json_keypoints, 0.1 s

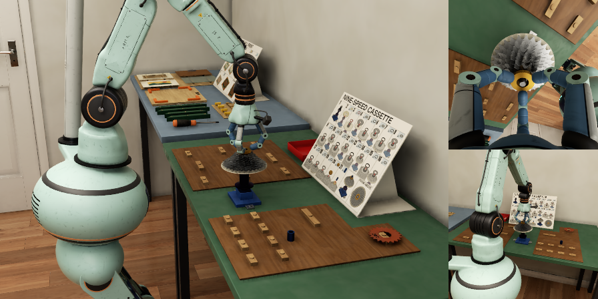R 353 -148 157, -1 1 -100, -98 21 1, 34, tips 0 -25 132, 21 12 132, -23 12 133. Base. Camera -362 -1550 718, 40 86 -33, 91 -42 -1
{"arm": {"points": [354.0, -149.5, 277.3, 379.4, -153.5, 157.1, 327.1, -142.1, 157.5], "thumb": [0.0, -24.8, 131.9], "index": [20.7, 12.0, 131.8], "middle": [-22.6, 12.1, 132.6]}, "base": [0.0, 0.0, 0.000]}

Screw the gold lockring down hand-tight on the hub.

{"arm": {"points": [354.4, -149.3, 276.3, 382.6, -153.8, 156.0, 324.4, -141.6, 156.6], "thumb": [0.0, -28.8, 132.0], "index": [23.7, 14.1, 131.9], "middle": [-25.6, 14.1, 132.7]}}
